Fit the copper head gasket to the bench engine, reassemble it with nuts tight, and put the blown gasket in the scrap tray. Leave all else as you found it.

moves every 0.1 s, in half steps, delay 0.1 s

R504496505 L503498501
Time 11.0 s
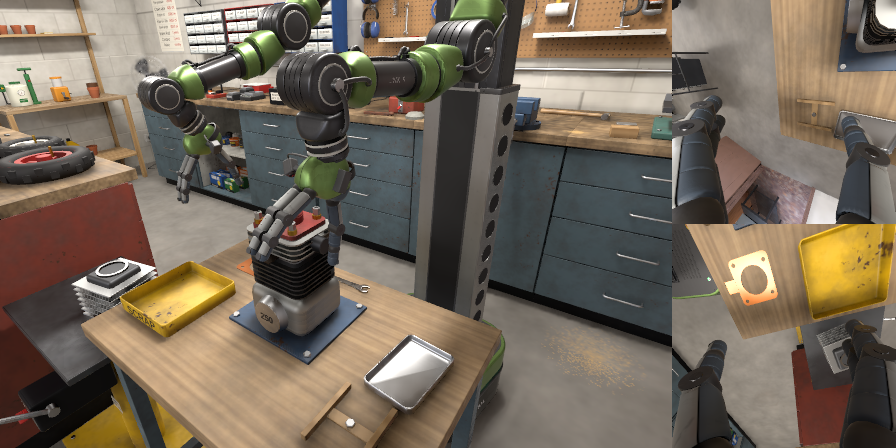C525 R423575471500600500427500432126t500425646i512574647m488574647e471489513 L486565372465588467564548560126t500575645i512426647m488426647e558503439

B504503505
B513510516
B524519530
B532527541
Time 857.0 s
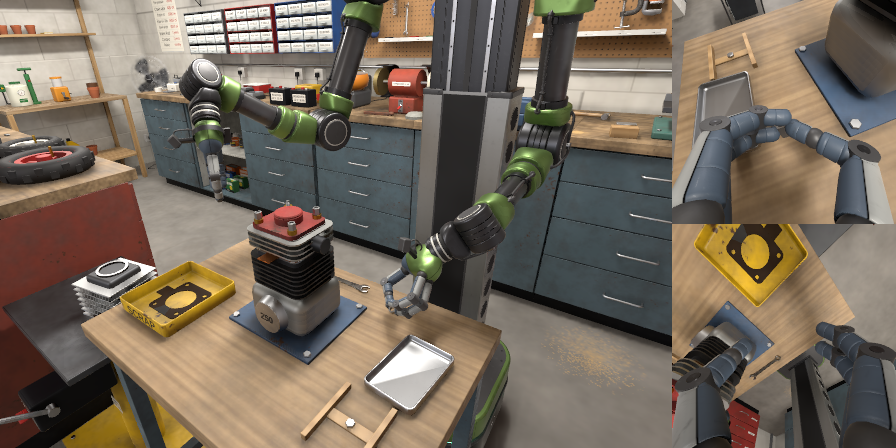C525 R431570458500600500472500596070t500455645i512543647m488543646e494552514 L524617404436557449451521585000t500510628i512498628m488489632e622556477

L506498550470500532500i500501500m500510494
L504498535477502523500
hold
hold
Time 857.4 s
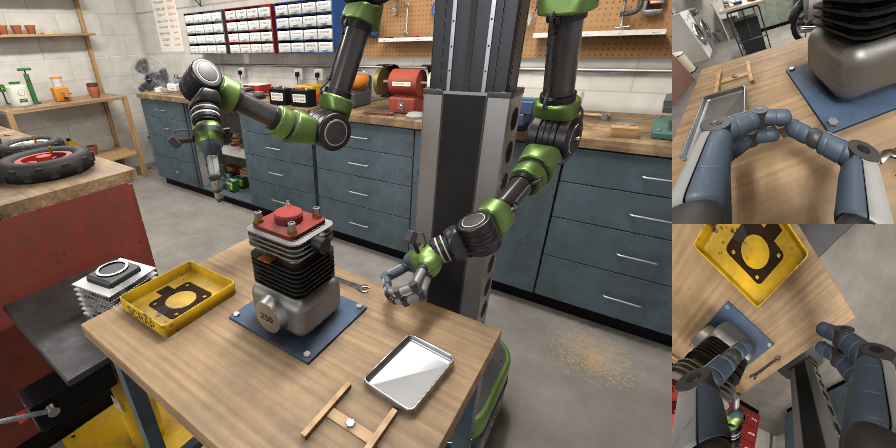C525 R431570458500600500472500596070t500455645i512543647m488543646e494551514 L524616412427536442448526581000t500510628i512499629m488489632e631554482

L502500504499500503500
hold
hold
hold
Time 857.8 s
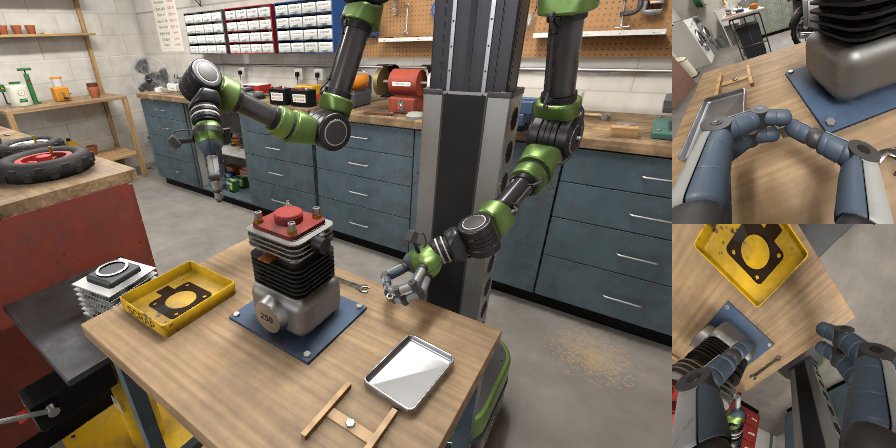C525 R431570458500600500472500596070t500455645i512543647m488543646e494551514 L524617413427534441447526581000t500510628i512499629m488489632e631553482

L502512499
L502528499
L502540499
L501544502
L501538502
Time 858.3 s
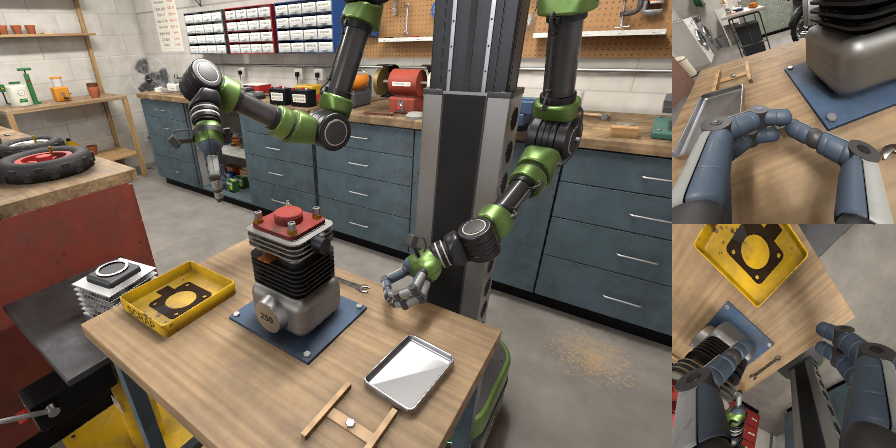C525 R431570458500600500472500596070t500455645i512543647m488543646e494552514 L524620413427534441447526581000t500510628i512499629m488489632e630554481

L503532501
L502524499t500496499i500501499m500510492
L502518499
hold
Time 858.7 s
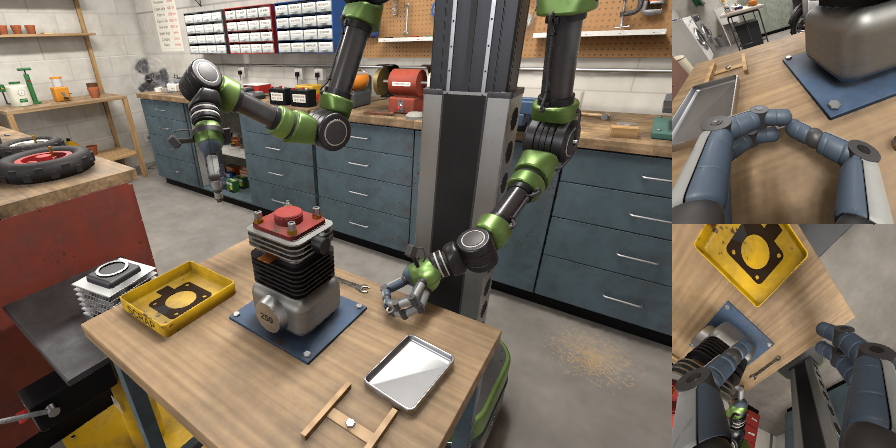C525 R431570458500600500472500596070t500455645i512543647m488543646e494552514 L524626413427534441447526581000t500510629i512499628m488489632e628555479

L503508501
hold
hold
L501500502
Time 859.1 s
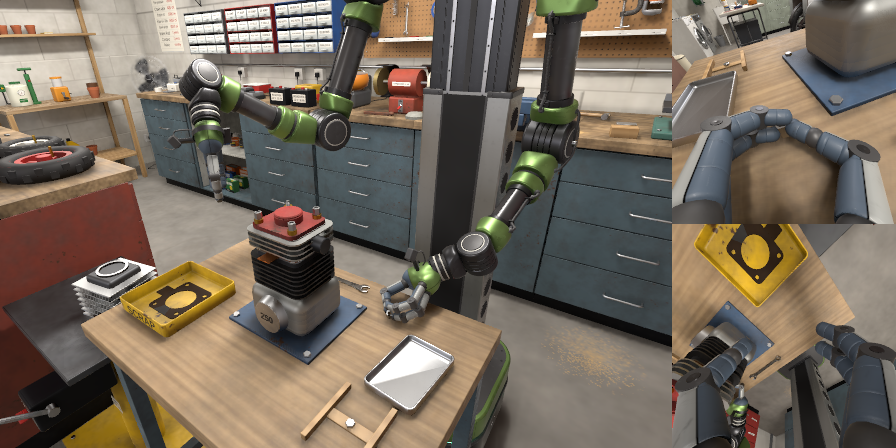C525 R431570458500600500472500596070t500455645i512543647m488543646e494552514 L524628412427534441447526581000t500510629i512499628m488489632e627555479

hold
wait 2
Lt500498500m500506497
Lt500501500i500501500m500501500
Lt500502500i500498500m500498500
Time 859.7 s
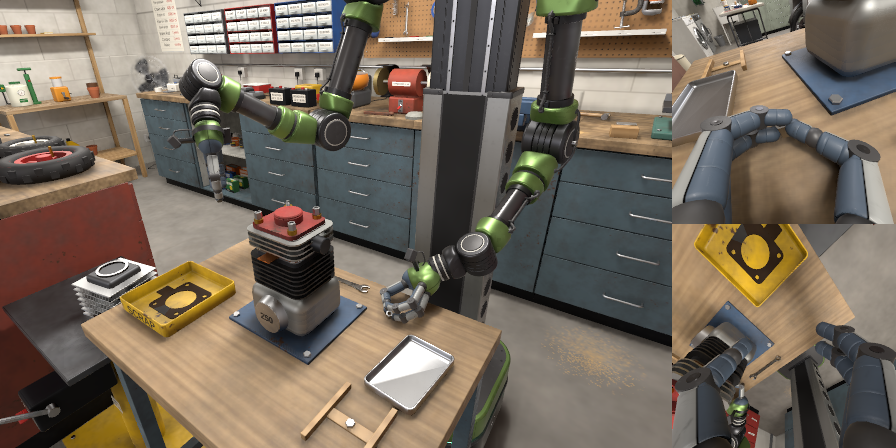C525 R431570458500600500472500596070t500455645i512543647m488543646e494552514 L524628413427534441447526581000t500510629i512499628m488489632e627555479

Lt500503499i500497500m500497499
Lt500504499i500495500m500496499
Lt500508500i500487501m500493499
Lt500512501i500482502m500488500
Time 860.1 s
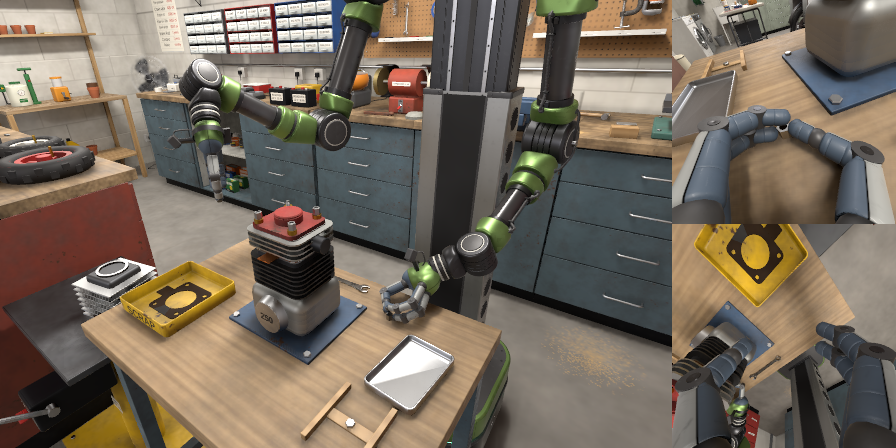C525 R431570458500600500472500596070t500455645i512543647m488543646e494552514 L524628413427534441447526581005t500513628i512496628m488487631e627555479

Lt500509501i500484502m500491500
Li500489502
Lt500502500
hold
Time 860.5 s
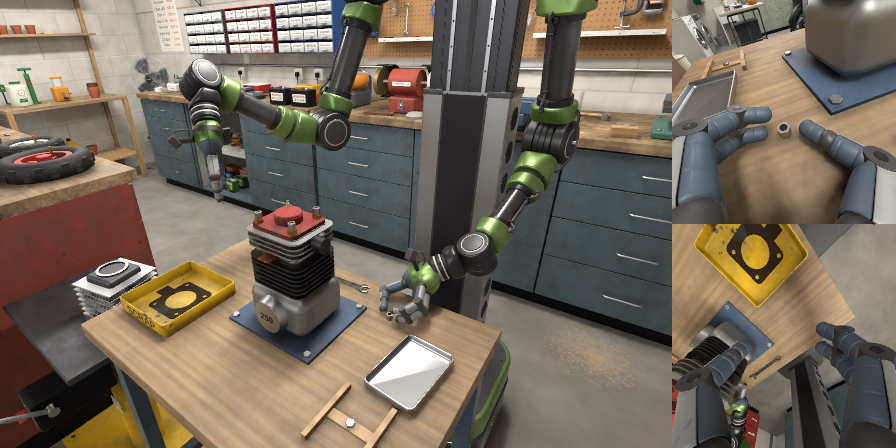C525 R431570458500600500472500596070t500455645i512543647m488543646e494552514 L524628413427534441447526581029t500524629i512479630m488476631e627555479

Li500499500
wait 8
L506480504
L512462508
L515446511
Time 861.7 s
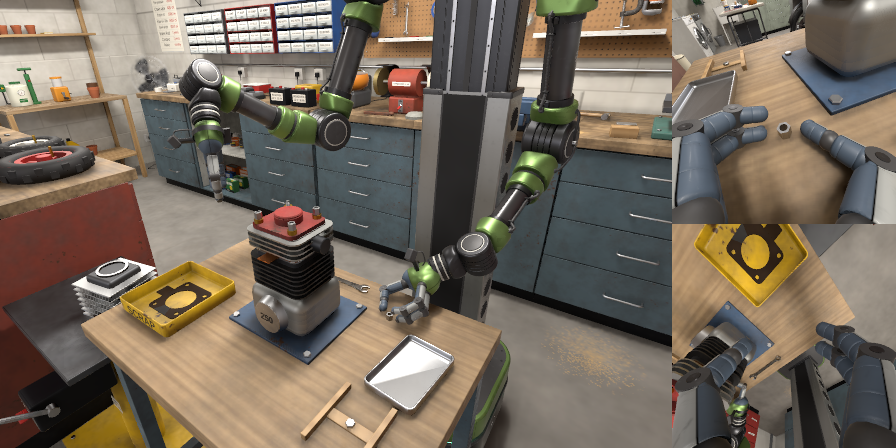C525 R431570458500600500472500596070t500455645i512543647m488543646e494552514 L524627413427534441447526581032t500525629i512476631m488476631e627555479

L516442513
L516440513
L516444513
L512458508
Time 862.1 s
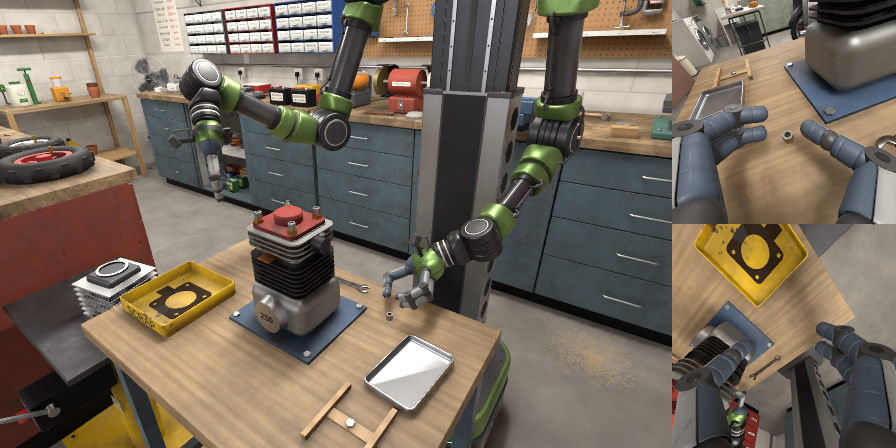C525 R431570458500600500472500596070t500455645i512543647m488543646e494552514 L526619414427535441447526581032t500525629i512476631m488476631e632553484

hold
hold
hold
hold
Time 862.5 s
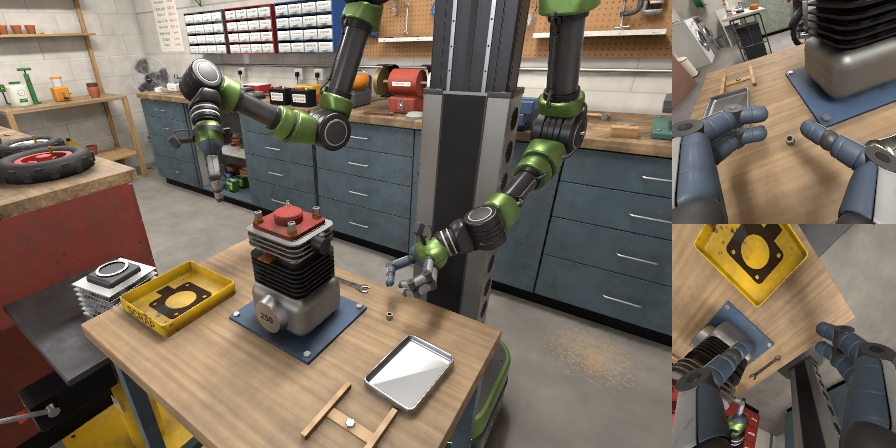C525 R431570458500600500472500596070t500455645i512543647m488543646e494551514 L527613415427535441447526581032t500525629i512476631m488476631e635552486

Lt500502503i500498502m500498502
Lt500513511i500487510m500488510
Lt500531517i500469516m500470516
Lt500541512i500462513m500462513
Lt500534505i500468506m500468506
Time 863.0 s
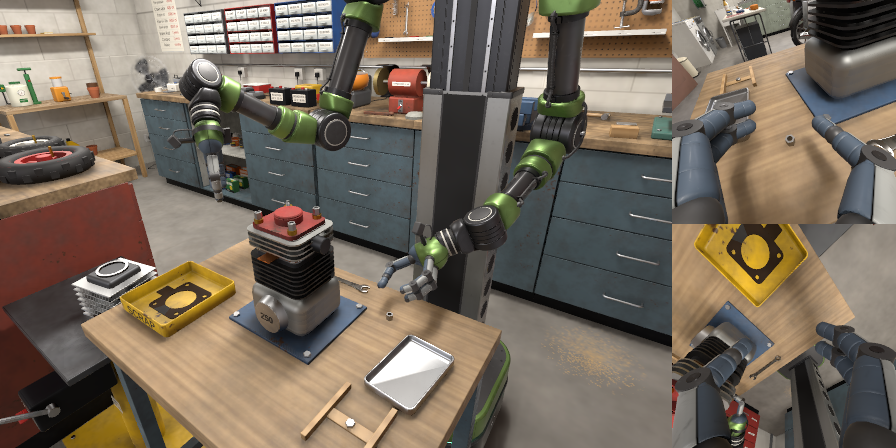C525 R431570458500600500472500596070t500455645i512543647m488543646e494551514 L528613415427534441447526581075t500547644i512455645m488455645e635552486

hold
Lt500509499i500489499m500489499
hold
Lm500497499
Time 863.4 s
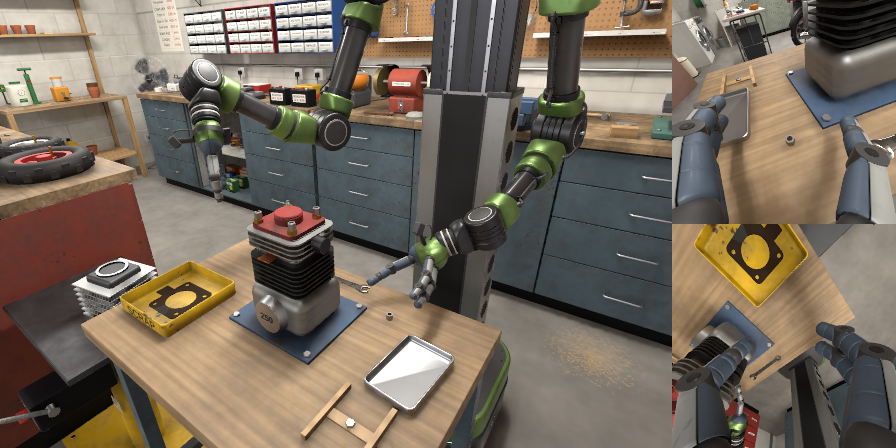C525 R431570458500600500472500596070t500455645i512543647m488543646e494552514 L527613415427534441447526581126t500574646i512428647m488427647e635552486

L499500503506492493500t500492500i500509500m500508500
L497500503518480482500t500488500i500512500m500512500
L494498502531468472500t500489499i500510499m500510499
L492494501541460468500t500490499i500510499m500509499
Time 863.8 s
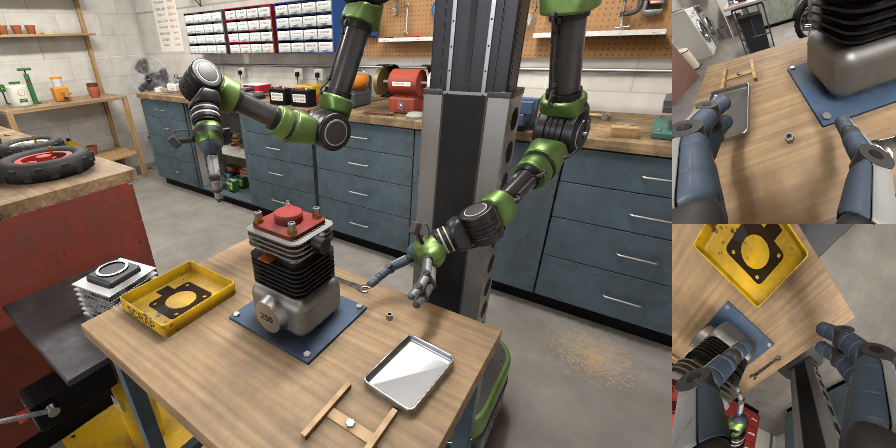C525 R431570458500600500472500596070t500455645i512543647m488543646e494552514 L527614416432542439444525579112t500566646i512436647m488436647e636552485

L491494499545456468500t500489500i500511500m500510500
L490496498551450466500t500488500i500512500m500511500
L491498495560444462500t500488500i500512500m500511500
L490498491571440462500t500489500i500512500m500511500
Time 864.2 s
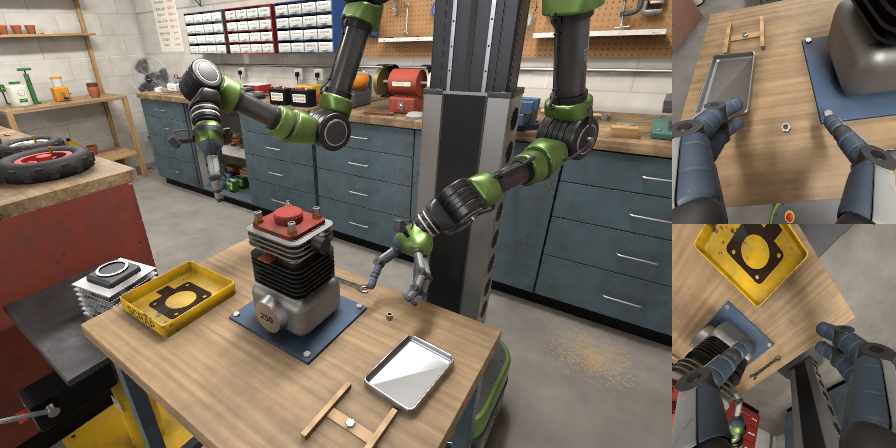C525 R431570458500600500472500596070t500455645i512543647m488543646e494552514 L526614415457568440430517569086t500552646i512449647m488448647e636553479

L491500489578438463500t500488500i500512500m500511500
L493502488584440467500t500488500i500512500m500512500
L494504490584444473500t500488500i500512500m500512500
L495508489576452479500t500488500i500512500m500512500
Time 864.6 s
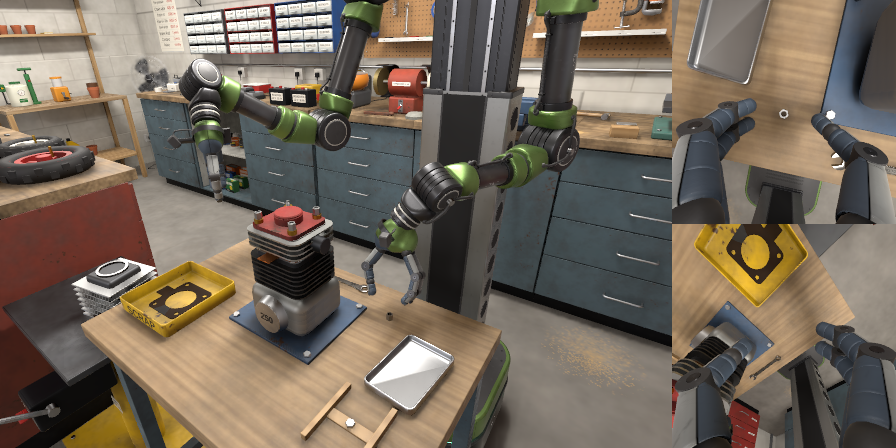C525 R431570458500600500472500596070t500455645i512543647m488543646e494552514 L525615414489594467412507548058t500538646i512464647m488462647e622557471

L497522493559464486500t500488500i500512500m500512500
L500526494540476492500t500488500i500512500m500513500
L502520499t500498499i500502499m500502499
Lt500494499i500505499m500505499
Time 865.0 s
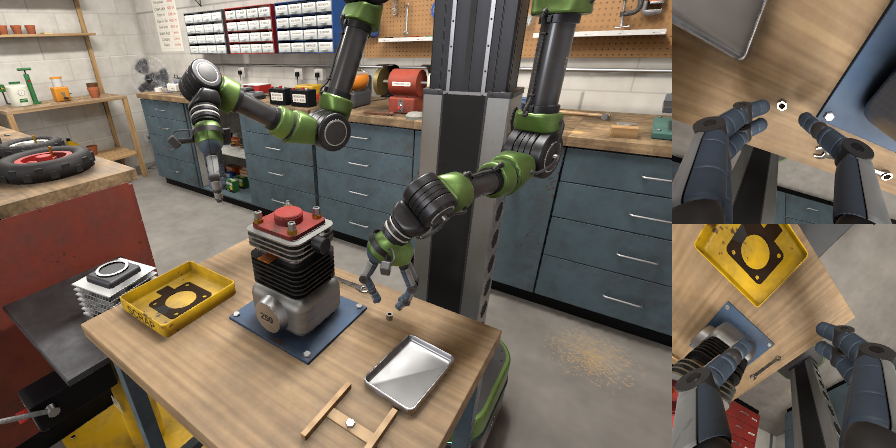C525 R431570458500600500472500596070t500455645i512543647m488543646e494552514 L524619413500600498405501530030t500524646i512478647m488476647e610558463

Lt500499500i500501500m500501500
Lt500495499i500504499m500505499
L500500500t500492498i500506499m500507499
Lt500501500i500499500m500500501
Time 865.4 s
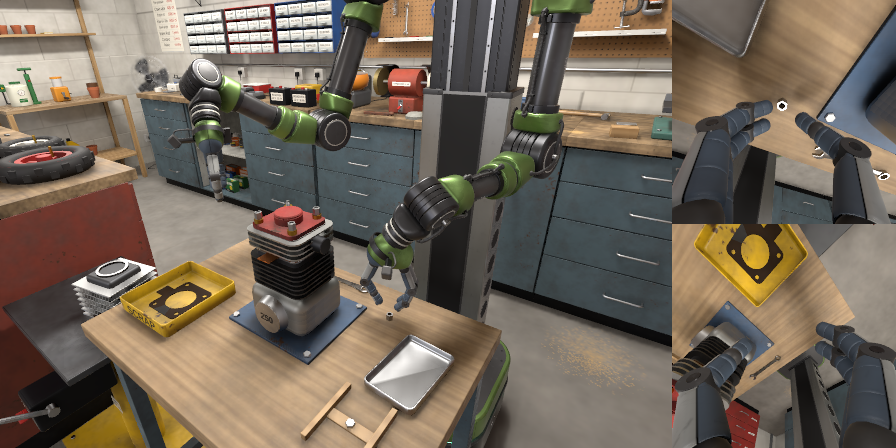C525 R431570458500600500472500596070t500455645i512543647m488543646e494552514 L524619414500600500404500529024t500520645i512480646m488479646e609558462

Lt500498500i500502500m500502500
L503502501t500503501i500498501m500499500
L502518499t500497500i500502500m500503499
L499536498500498500500t500502501i500500501m500500501
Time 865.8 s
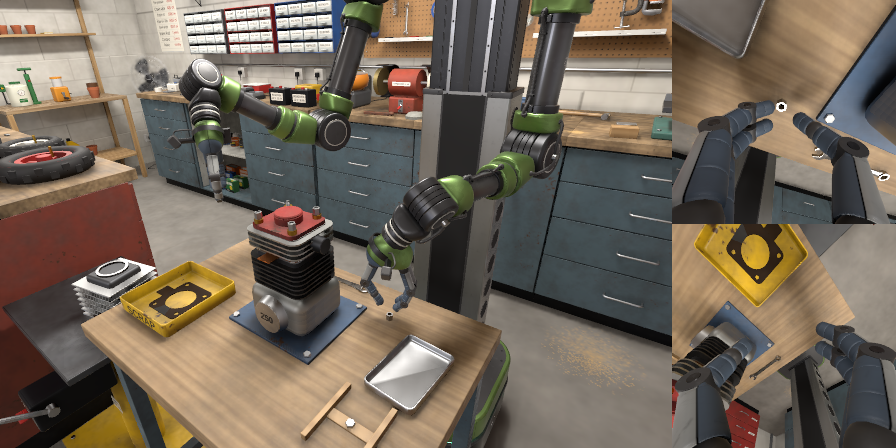C525 R431570458500600500472500596070t500455645i512543647m488543646e494552514 L524620413500600500404500529021t500519645i512481646m488481646e608558462

L498542496m500500501
L499536498
L502522499
hold
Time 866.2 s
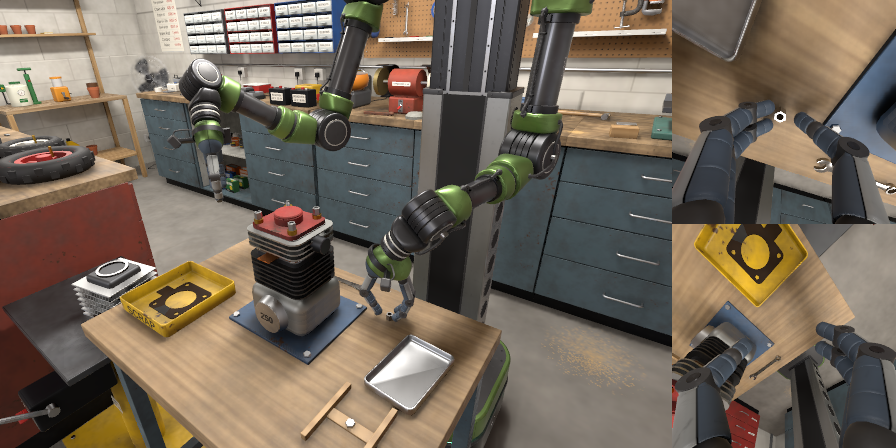C525 R431570458500600500472500596070t500455645i512543647m488543646e494552514 L524626413501600500404501528022t500520645i512481647m488481647e608558461

hold
hold
hold
L503500501t500495500i500506500m500506500
L503502503
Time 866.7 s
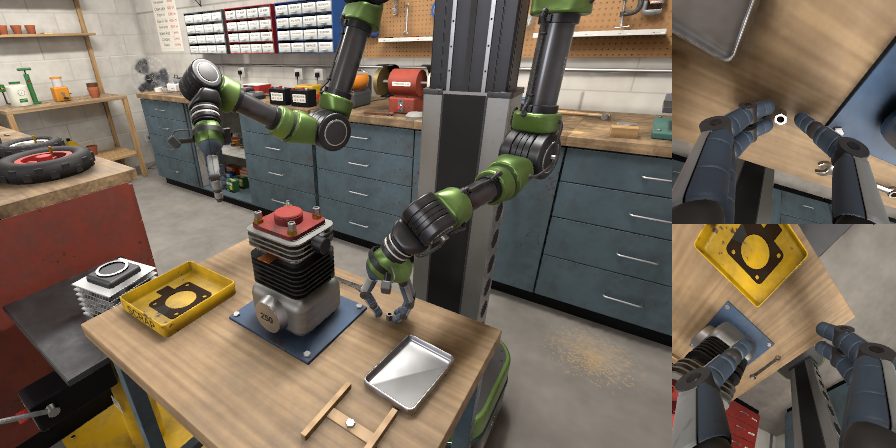C525 R431570458500600500472500596070t500455645i512543647m488543646e494552514 L524627413500600500404500528022t500520645i512482647m488481647e608558461

Lt500495500i500506500m500506500
Lt500495500i500506500m500506500
L501500502t500495500i500506500m500506500
Lt500495500i500506500m500506500
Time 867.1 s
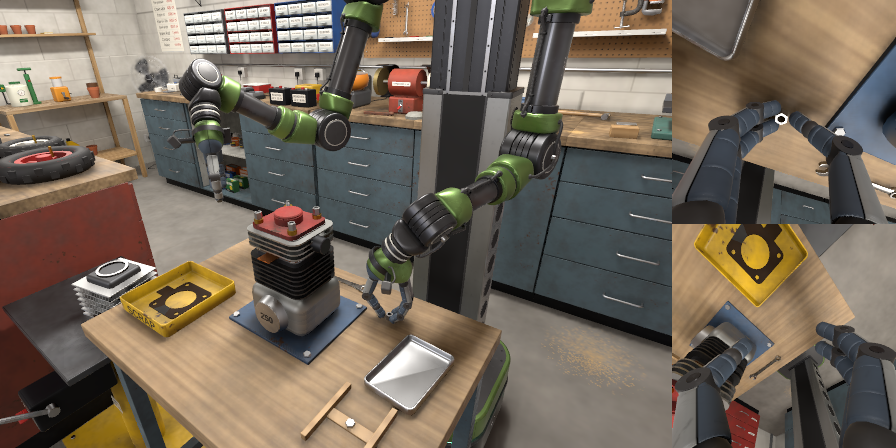C525 R431570458500600500472500596070t500455645i512543647m488543646e494552514 L524627413500600500404500528008t500513646i512489647m488488647e608558461

Lt500497500i500506499m500506499
L502500499t500497499i500503499m500503499
Lt500494497i500504498m500504498
Lt500492496i500505497m500505497
hold
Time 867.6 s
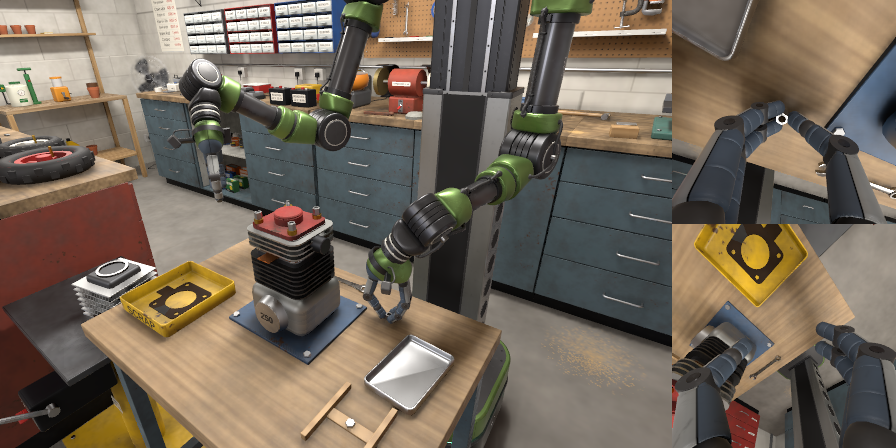C525 R431570458500600500472500596070t500455645i512543647m488543646e494552514 L524627413500600500404500528002t500511646i512492647m488491647e608558461

Lt500492497i500507497m500507497
hold
hold
L503480501
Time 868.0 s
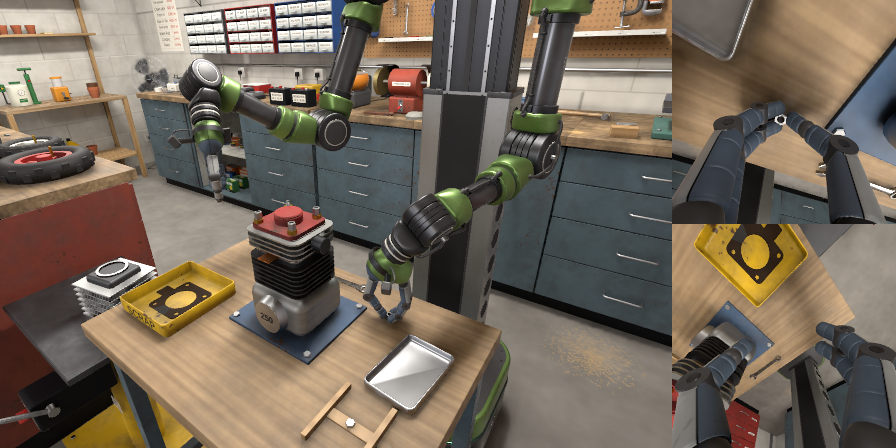C525 R431570458500600500472500596070t500455645i512543647m488543646e494552514 L524627413500600500404500528001t500510645i512492647m488492647e608558461

L503464501
L503462501
hold
hold
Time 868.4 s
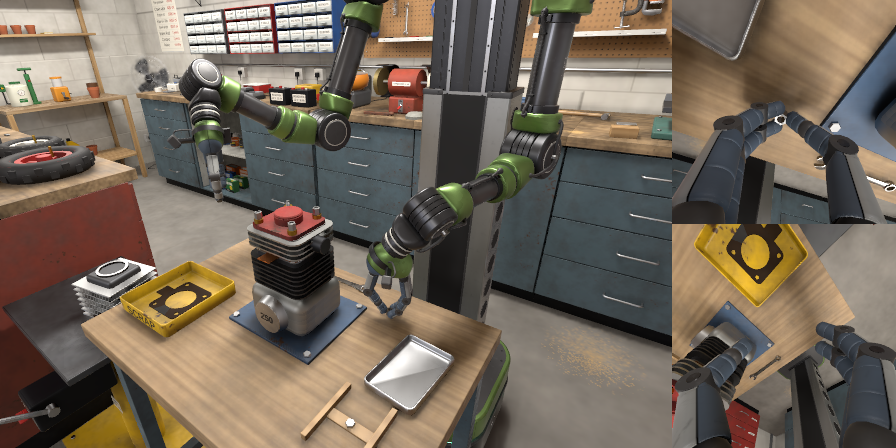C525 R431570458500600500472500596070t500455645i512543647m488543646e494552514 L524623413500600500404500528001t500510645i512492647m488492647e608558462

hold
hold
R503496501 L501496502
R503486501e497486499 L501486502e500488500
R503470501e497472499 L501472502e500472500
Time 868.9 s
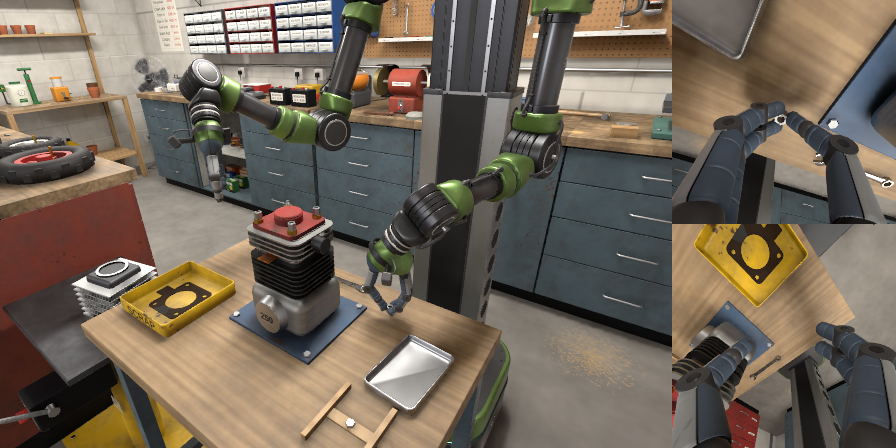C525 R431570458500600500472500596070t500455645i512543647m488543646e494552514 L524622413500600500404500528001t500510645i512492647m488492647e608558462

R503454501e497454499 L503454501e500456500
R503440501e495446498 L503440501e500448500
R503434501e494442496 L503434501e500446500
R503436501e494442496 L502436499e500446500
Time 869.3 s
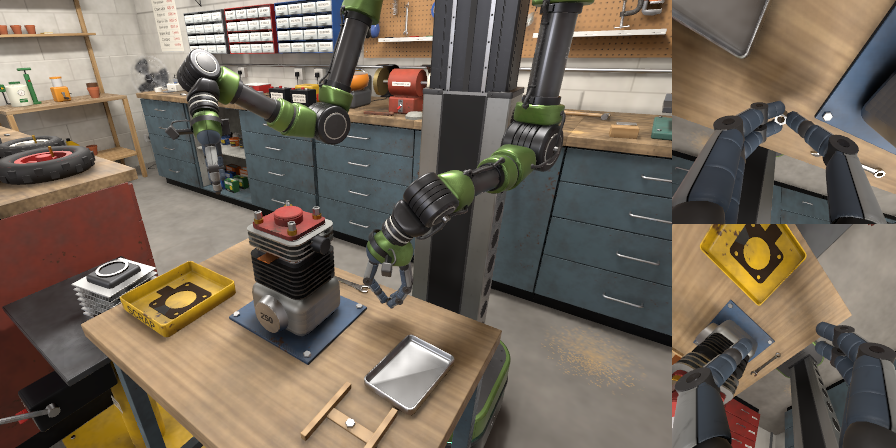C525 R431564458500600500472500596070t500455645i512543647m488543646e494546514 L524616413500600500404500528001t500510645i512492647m488492647e608552462

R502440499e497444497 L500442500e499446498
R502444499e497444499 L500444500e499446498
R503444501e497444499 L500446500e499446498
R503444501e497444499 L503446501e500446500
